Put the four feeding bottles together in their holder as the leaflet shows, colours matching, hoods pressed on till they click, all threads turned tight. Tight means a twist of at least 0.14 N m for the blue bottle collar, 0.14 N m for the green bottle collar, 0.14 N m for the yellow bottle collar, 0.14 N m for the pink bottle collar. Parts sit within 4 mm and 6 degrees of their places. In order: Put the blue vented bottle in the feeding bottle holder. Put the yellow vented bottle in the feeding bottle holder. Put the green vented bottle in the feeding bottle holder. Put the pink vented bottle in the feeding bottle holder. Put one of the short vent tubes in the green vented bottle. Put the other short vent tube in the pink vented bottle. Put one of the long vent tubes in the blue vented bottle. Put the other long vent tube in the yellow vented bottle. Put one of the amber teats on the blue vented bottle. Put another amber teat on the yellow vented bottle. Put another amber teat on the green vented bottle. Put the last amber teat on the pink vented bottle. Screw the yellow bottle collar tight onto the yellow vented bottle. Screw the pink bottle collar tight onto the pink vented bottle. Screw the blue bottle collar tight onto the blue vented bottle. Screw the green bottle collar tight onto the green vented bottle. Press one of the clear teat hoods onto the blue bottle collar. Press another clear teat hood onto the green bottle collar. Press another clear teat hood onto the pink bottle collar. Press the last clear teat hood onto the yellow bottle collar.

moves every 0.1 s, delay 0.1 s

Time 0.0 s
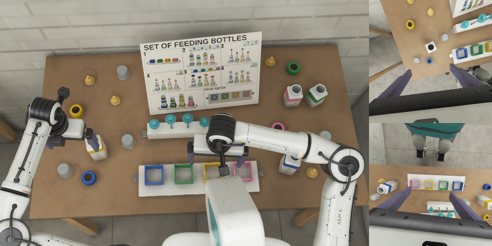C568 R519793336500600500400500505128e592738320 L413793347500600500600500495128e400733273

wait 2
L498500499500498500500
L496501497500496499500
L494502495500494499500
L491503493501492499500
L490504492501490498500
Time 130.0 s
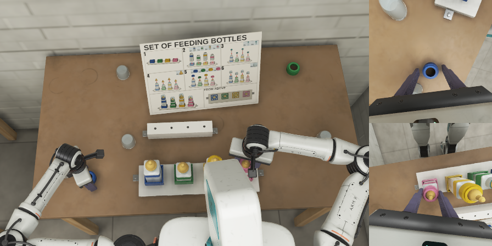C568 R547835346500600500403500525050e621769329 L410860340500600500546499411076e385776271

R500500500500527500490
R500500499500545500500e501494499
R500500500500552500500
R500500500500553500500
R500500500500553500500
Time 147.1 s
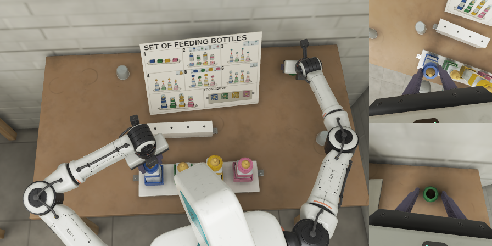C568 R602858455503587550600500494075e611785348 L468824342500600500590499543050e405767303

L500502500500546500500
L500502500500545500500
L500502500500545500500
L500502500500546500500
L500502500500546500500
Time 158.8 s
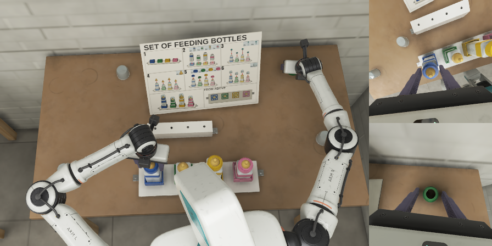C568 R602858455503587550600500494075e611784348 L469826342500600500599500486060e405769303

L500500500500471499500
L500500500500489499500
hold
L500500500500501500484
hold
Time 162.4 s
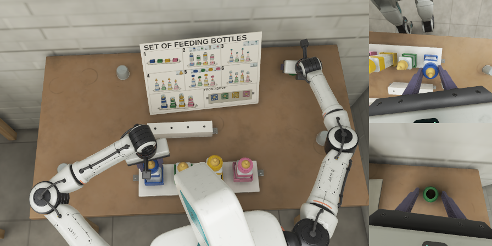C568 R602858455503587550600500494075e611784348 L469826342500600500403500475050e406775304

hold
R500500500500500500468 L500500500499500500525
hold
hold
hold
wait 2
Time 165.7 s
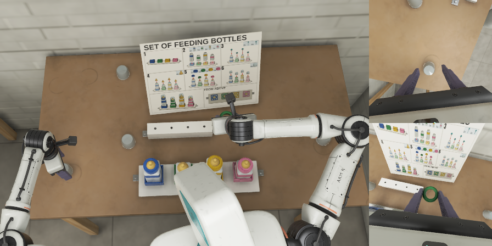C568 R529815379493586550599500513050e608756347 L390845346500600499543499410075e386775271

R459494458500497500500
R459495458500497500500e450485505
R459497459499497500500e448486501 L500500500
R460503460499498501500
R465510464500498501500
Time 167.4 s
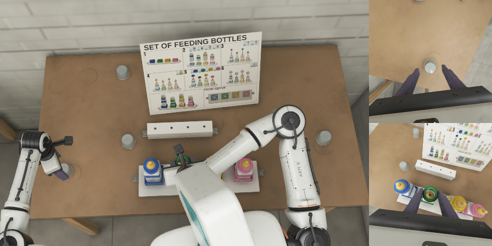C568 R495821344490587549598500520050e564751351 L387848346500600499545499411075e386776272

R500521500 L500521500
R499520500 L499519500e501503502
R500517500 L499516500e501502503
R500510500 L500510500e500501500
hold
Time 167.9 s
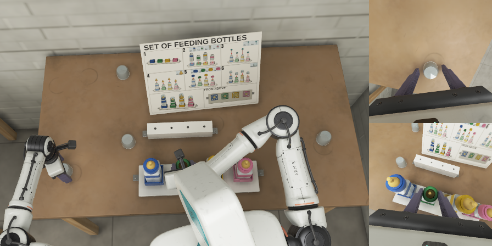C568 R495831345490587549598500520050e562756353 L387858346500600499545499411075e387779273

hold
hold
R500501500500500500516
hold
hold
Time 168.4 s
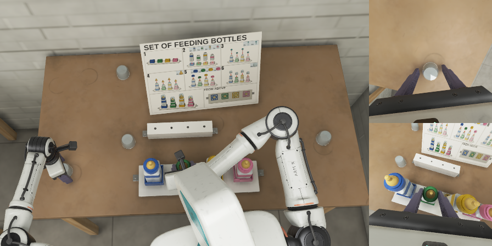C568 R495833344490587549598500520050e562757353 L387859346500600499545499411075e387779273

hold
hold
hold
R500499500498499500500
R500501500488496497500
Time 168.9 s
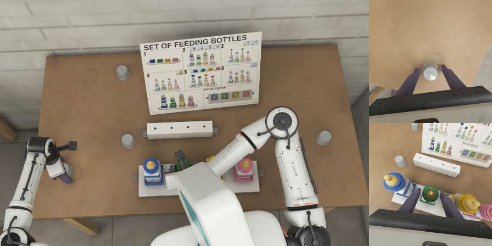C568 R495833344490587549598500521066e562757353 L387859346500600499545499411075e387779273

R500502499479491494500
R500502499481478494500
R499501498488465495500
R499501498492460495500
R500501499493460495500
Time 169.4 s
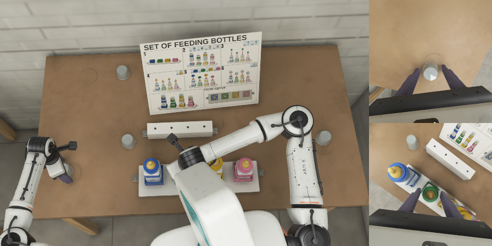C568 R495834344488598518581500558066e573762355 L387859346500600499545499411075e387779273

R500501499494460494500
R501501499496459492500
R501501498497459491500
R500501499498460492500
R500501500500459494500
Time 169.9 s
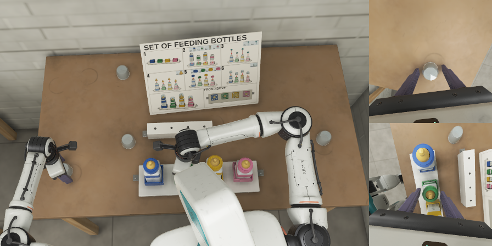C568 R495834343495600501517500599066e573765356 L387859346500600499545499411075e387779273

R501500500501459496500
R501500500500459498500
R500500500500459500500
R500500500500459500500
R500500500500459500500
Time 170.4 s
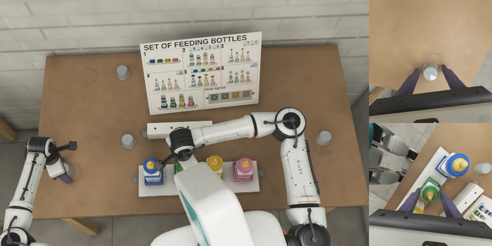C568 R495834343500600500442500581066e569767355 L387859346500600499545499411075e387779273

R500501500500459500500
R500500500500459500500e501499500
R500500500500458500500
R500500500500458500500
R500500500500459500500
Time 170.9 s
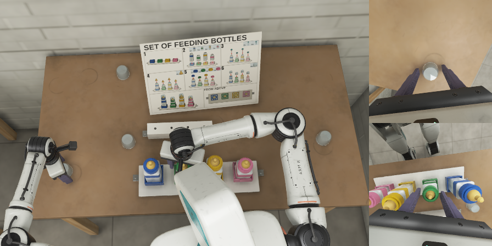C568 R495834343500600500401500514066e569768356 L387859346500600499545499411075e387779273

R500500500500459500500
R500500500500459500500
R500500500500460500500
R500500501500463500500
R500500501500469500478
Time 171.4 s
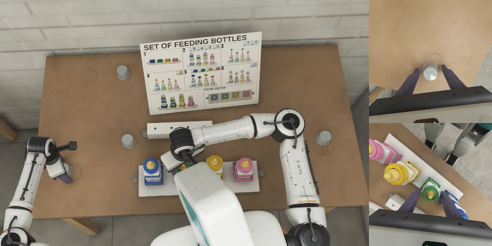C568 R495834343500600500416500446066e569770356 L387859346500600499545499411075e387779273

R500500500500482500500
hold
hold
R500500500500500500500
hold
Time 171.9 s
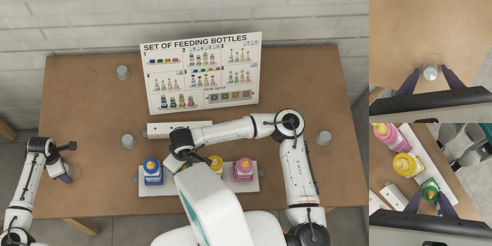C568 R495834343500600500435500424051e569770356 L387859346500600499545499411075e387779273

hold
hold
R500501500500511500490
R500502500500529500500
R500503500500541500500
R500503500500545500500
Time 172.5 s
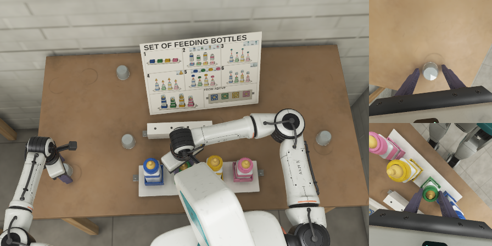C568 R495834343500600500416500445050e569770356 L387859346500600499545499411075e387779273

R500503500500546500500
R500503500500546500500
R500503500500545500500
R500503500500545500500
R500504500500546500500
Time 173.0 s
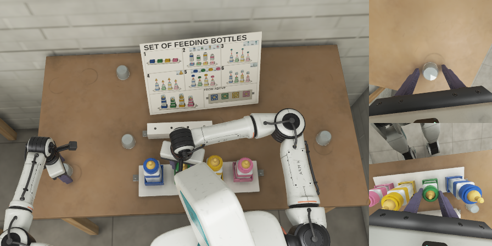C568 R495834343500600500402500521050e569769356 L387859346500600499545499411075e387779273

R500504500500546500500
R500503500500545500500
R500503500500545500500
R500503500500546500500
R500503500500546500500
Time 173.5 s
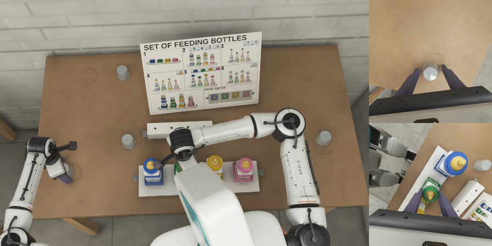C568 R495835343500600500461500592050e569768356 L387859346500600499545499411075e387779273

R500503500500546500500
R500503500500546500500
R500503500500545500500
R500503500500545500500
R500503500500546500500
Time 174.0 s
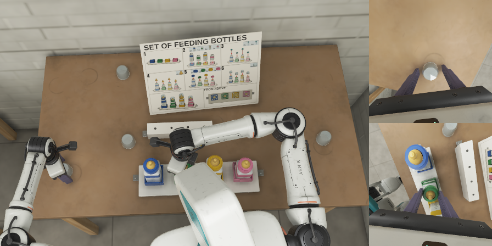C568 R495835343500600500538500593050e569767355 L387859346500600499545499411075e387779273

R500503500500546500500
R500503500500545500500
R500503500500545500500
R500502500500546500500
R500503500500546500500
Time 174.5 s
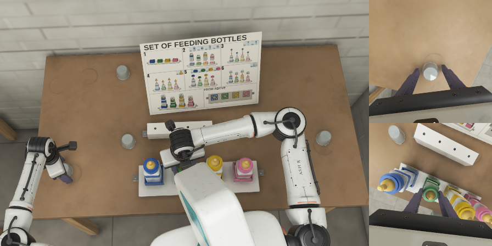C568 R495835343500600500595500531050e569766355 L387859346500600499545499411075e387779273

R501503500500546500500
R501503500500546500500
R500503500500545500500
R500503500500543500500
R501502500500528500500
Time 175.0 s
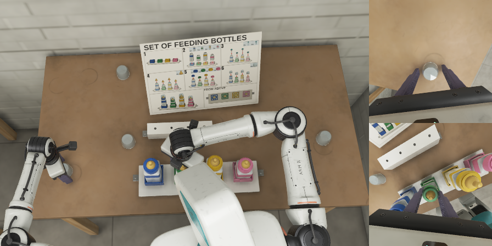C568 R495835343500600500580500440050e569764355 L387859346500600499545499411075e387779273

R501502500500511500500
hold
R500502500500500500500
R500502500500500500510
hold
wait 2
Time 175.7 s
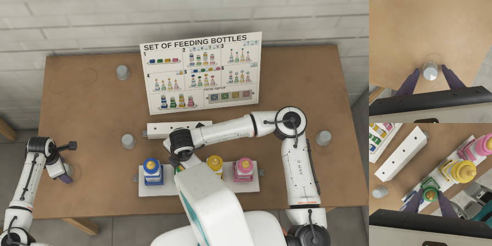C568 R495835343500600500568500427050e569763355 L387859346500600499545499411075e387779273

R500502500500497500500
R501500500500479500500
R500500500500458500500
R500500500500449500500
R500500500500447500500
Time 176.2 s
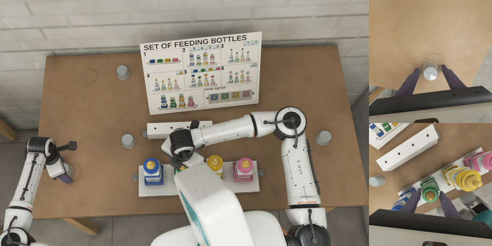C568 R495836343500600500588500453060e569764355 L387859346500600499545499411075e387779273

R500500500500447500500
R500500500500447500500
R500500500500447500500
R500499500500447501500
R500499500500447501500
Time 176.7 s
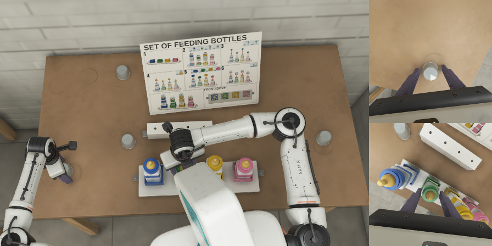C568 R495836343500600500591500542060e569767355 L387859346500600499545499411075e387779273

R500500500500447500500
R500501500500447500500
R500500500500447500500
R500499500500447500500
R500500500500447500500
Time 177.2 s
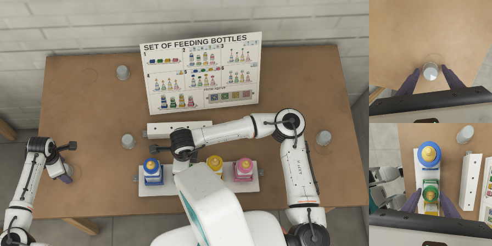C568 R495835343500600500501500600060e569769356 L387859346500600499545499411075e387779273

R500500500500447500500
R500500500500447500500
R500500500500448500500
R500500500500448500500e501497500
R500500500500447500500
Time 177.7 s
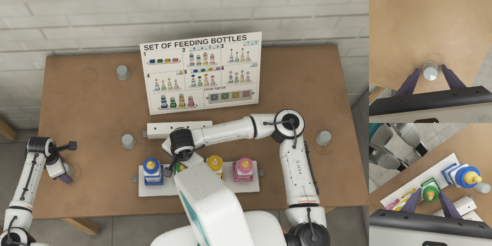C568 R495835343500600500421500561060e569771356 L387859346500600499545499411075e387779273

R500499500500449500500
R500500500500467500500
hold
hold
R500500500500500500484
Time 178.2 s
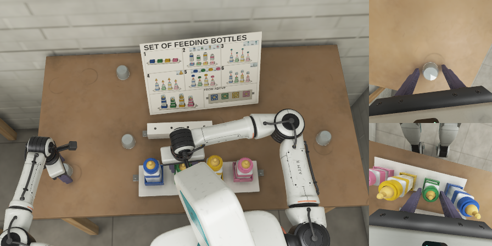C568 R495835343500600500401500486060e569771356 L387859346500600499545499411075e387779273

hold
hold
hold
hold
hold
R500500500500503500500
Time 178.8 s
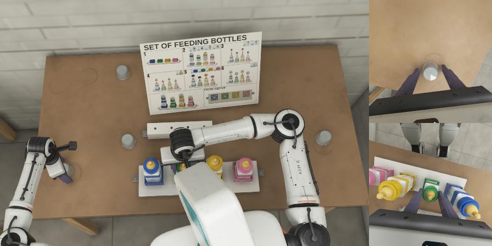C568 R495835343500600500401500486050e569771356 L387859346500600499545499411075e387779273

R500500500500521500490
R500500500500541500500
R500500500500551500500
R500500500500553500500
R500500500500553500500
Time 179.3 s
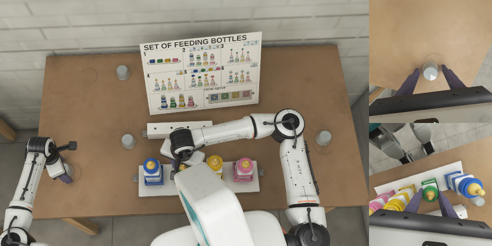C568 R495835343500600500412500547050e569770356 L387859346500600499545499411075e387779273

R501500500500553500500
R501500500500553500500
R500500500500553500500
R500500500500553499500
R500500500500553499500
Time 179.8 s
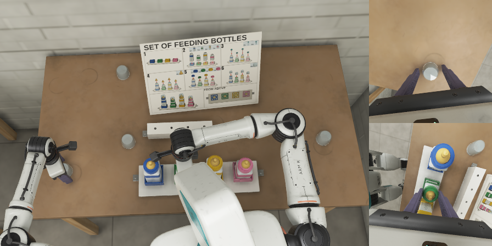C568 R495835343499600500495500600050e569769356 L387859346500600499545499411075e387779273

R501500500500553500500
R501500500500553500500
R501500500500553500500
R500500500499553499500
R500500500499553499500e498493499
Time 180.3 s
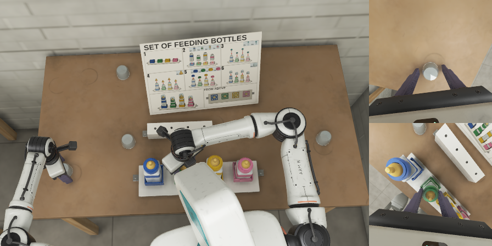C568 R495835343499600500583501556050e570768356 L387859346500600499545499411075e387779273

R500501499500553500500
R500500499500553500500
R500500500500553500500
R500500500499553500500
R500500500499550500500
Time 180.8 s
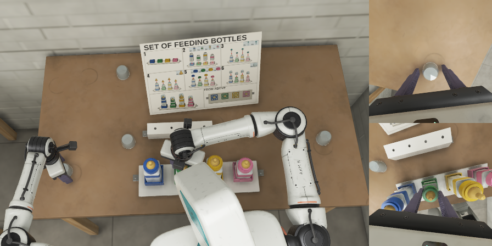C568 R495836343500600500591500459050e569765355 L387859346500600499545499411075e387779273

R500500500500533500500
hold
hold
hold
R500500500500500500510
hold
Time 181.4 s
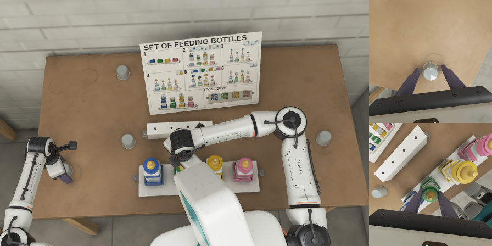C568 R495836343500600500568500427050e569764355 L387859346500600499545499411075e387779273

hold
hold
R500500500500490500500
R500500500500469500500
R500500500500453500500
